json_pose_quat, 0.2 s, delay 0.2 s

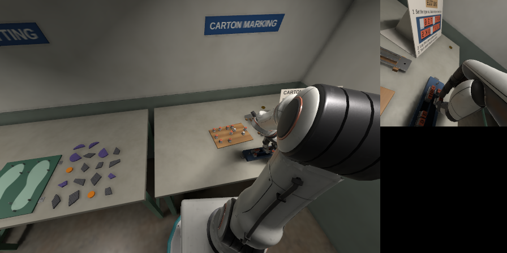R 425 -325 74, 0 -5 -100, 4 -100 5, 1, tips 20 49 176, 23 80 178, 9 64 89, -14 61 80, -31 59 72. Base. Camera 20 152 729, 67 -3 -74, -5 -100 0
{"arm": {"position": [0.425, -0.325, 0.074], "rotation": [0.026, 0.999, 0.019, 0.002], "gripper": 0.001, "thumb": [0.020, 0.049, 0.176], "index": [0.023, 0.080, 0.178], "middle": [0.009, 0.064, 0.089], "ring": [-0.014, 0.061, 0.080], "little": [-0.031, 0.059, 0.072]}, "base": [0.000, 0.000, 0.000]}

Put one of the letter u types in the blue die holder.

{"arm": {"position": [0.424, -0.325, 0.064], "gripper": 0.000, "thumb": [0.022, 0.058, 0.173], "index": [0.024, 0.071, 0.175], "ring": [-0.015, 0.061, 0.079], "little": [-0.030, 0.059, 0.072]}}
